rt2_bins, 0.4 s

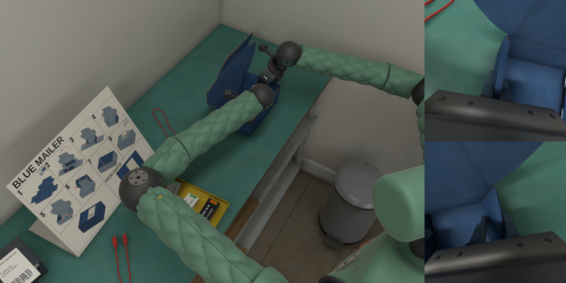R 861 -339 55, 44 18 -88, 33 -94 -3, 33. L 790 -143 27, 47 17 -87, 33 -94 0, 9. Base. Camera 35 543 1127, 50 -40 -77, -62 -79 1

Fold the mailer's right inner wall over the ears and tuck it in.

0 132 122 117 126 117 128 204 128 128 128 128 128 128 237 128 128 128
